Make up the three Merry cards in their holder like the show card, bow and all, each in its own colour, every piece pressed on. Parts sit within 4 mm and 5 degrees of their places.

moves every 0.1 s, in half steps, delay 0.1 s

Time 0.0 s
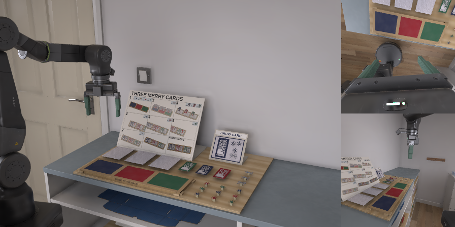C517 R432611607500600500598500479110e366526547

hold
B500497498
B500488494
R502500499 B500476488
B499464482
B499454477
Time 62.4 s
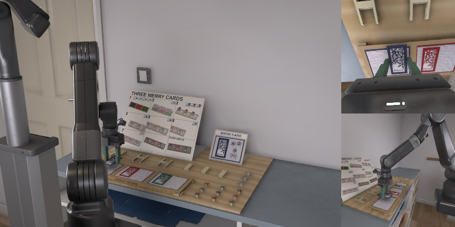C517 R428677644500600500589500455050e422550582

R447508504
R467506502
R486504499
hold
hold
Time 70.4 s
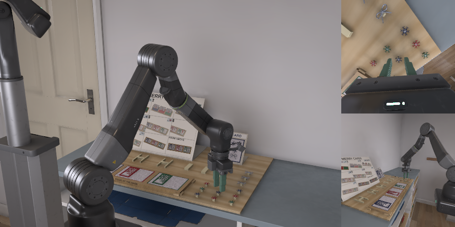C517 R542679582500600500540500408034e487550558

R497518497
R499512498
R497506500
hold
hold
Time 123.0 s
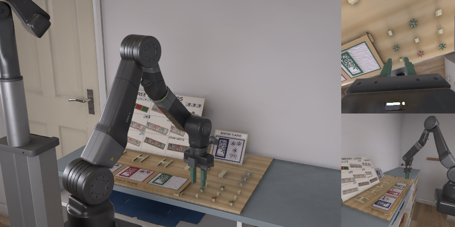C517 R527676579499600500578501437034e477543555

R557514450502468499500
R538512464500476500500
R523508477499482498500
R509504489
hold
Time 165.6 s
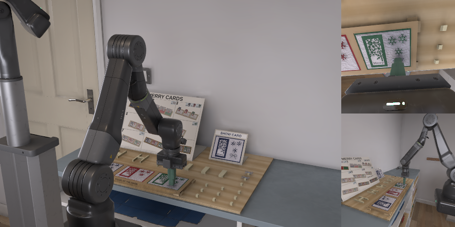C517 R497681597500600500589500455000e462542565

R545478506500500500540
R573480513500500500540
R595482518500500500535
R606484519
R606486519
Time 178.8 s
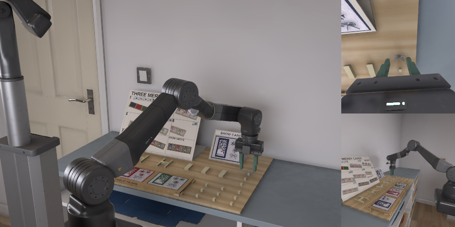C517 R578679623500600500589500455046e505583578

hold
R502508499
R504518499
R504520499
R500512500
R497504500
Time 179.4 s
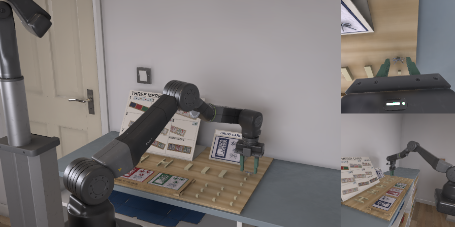C517 R579682623500600500589500455046e506585579

hold
hold
R499498498500500500483
hold
hold
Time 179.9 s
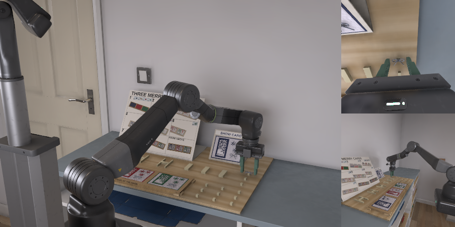C517 R579683623500600500589500455045e506586579

hold
R496496498
R496488498
R493480501
R477476501
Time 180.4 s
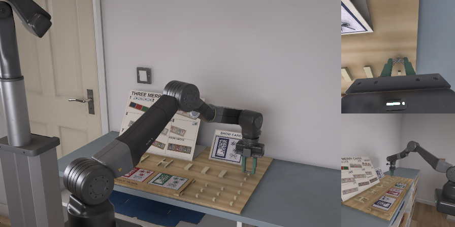C517 R578681623500600500589500455031e505584579

R453478501
R425480505
R403482508
R393484506
R392486504
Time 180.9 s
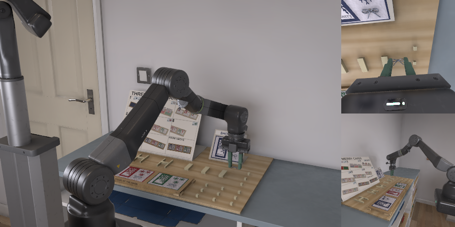C517 R558676624500600500589500455031e493569578

R393486506
R393488506
R393490506
R392492507
R392492507
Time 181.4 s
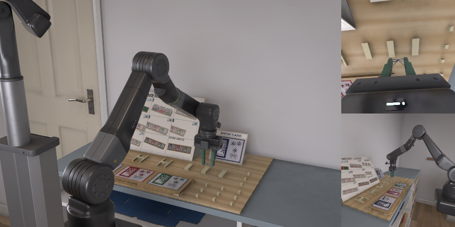C517 R533674626500600500589500455031e480559577

R393494506
R395494504
R393496506
R393498506
R393500506
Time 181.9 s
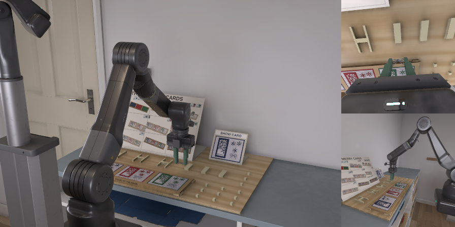C517 R501673628501600500589500455031e461549576

R395500504
R395500504
R395502504
R393504506
R393506506
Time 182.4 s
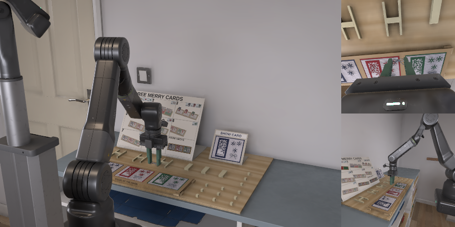C517 R473674629501600500589500455031e445545575

R395506504
R395508504
R396508506
R396510506
R396510503
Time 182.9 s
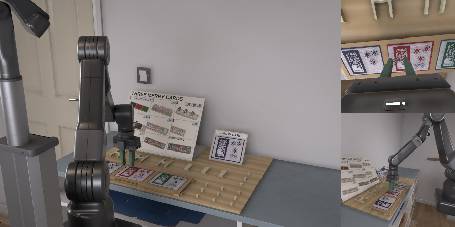C517 R447676631501600500589500455031e433544575

R408510504
R425510502
R448508501
R467506499
R486502499
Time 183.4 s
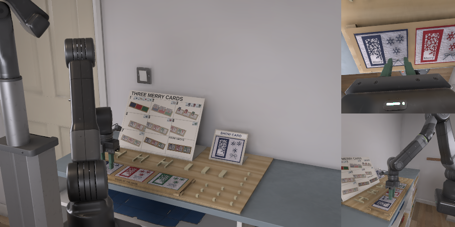C517 R426679632500600500589500455031e421546577

hold
hold
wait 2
R503498497
hold
hold
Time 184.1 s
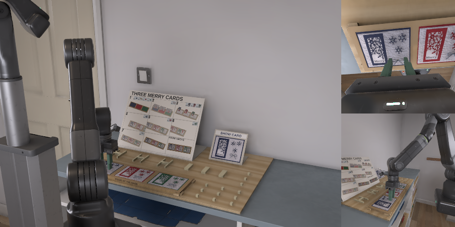C517 R426679632500600500589500455031e421546577

hold
R503506497
R504514499
R503514500
R502508499500500500505
R500502497
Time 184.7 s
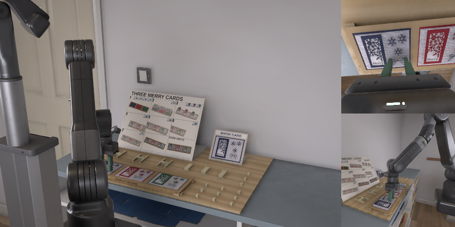C517 R426682632500600500589500455031e420548579

hold
hold
hold
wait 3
R500490497
R500482497500500500464
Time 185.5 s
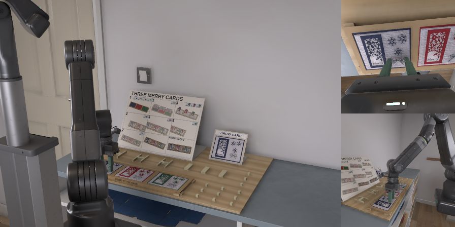C517 R426682632500600500589500455036e420548579

hold
R502494499
R502498499
hold
hold
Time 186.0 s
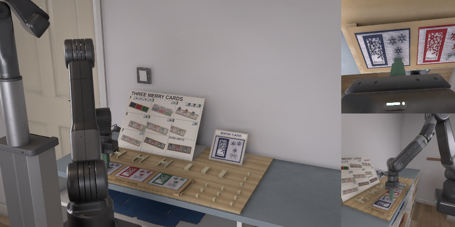C517 R426680632500600500589500455000e421547577

hold
R502502499
R500506500
R500508500
R502506499
hold
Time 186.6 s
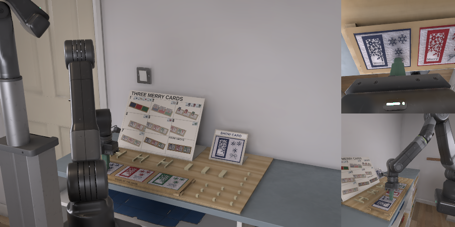C517 R426681633500600500589500455000e421547578

hold
hold
R502492499
R503480497500500500540
R509460498500500500540
R518442500500500500540
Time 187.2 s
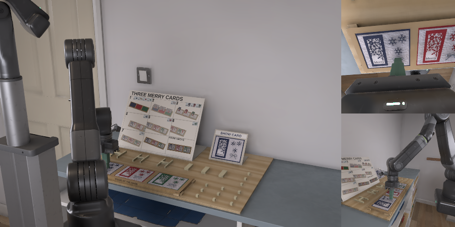C517 R427677633500600500589500455006e422545576

R530420501500500500540
R537402502500500500540
R541396501500500500540
R541404501500500500540
R535420501500500500524
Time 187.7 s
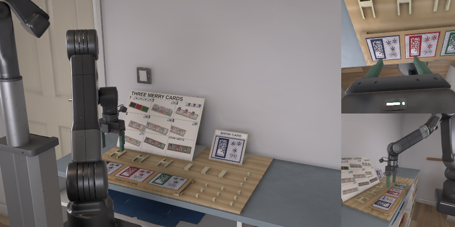C517 R435655634500600500589500455097e427538564

R530438501
R521458500
R513476499
R506488500
hold
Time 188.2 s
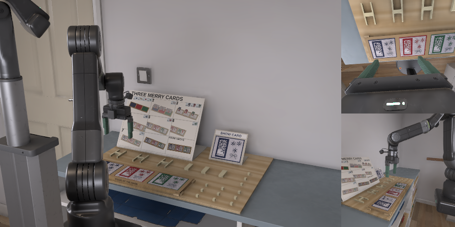C517 R441643634500600500589500455110e431534557

hold
hold
R500500497
hold
R500500497
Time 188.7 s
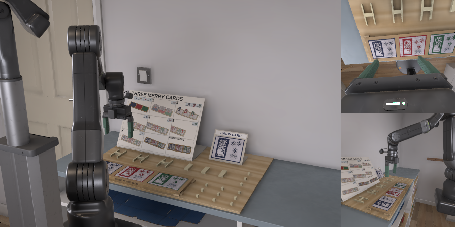C517 R441643634500600500589500455110e431534557

R500500497
R500500497
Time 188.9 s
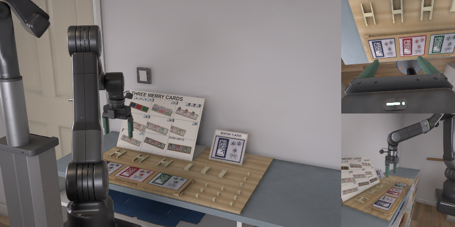C517 R441643634500600500589500455110e431534557

hold
hold
hold
hold
hold
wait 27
done
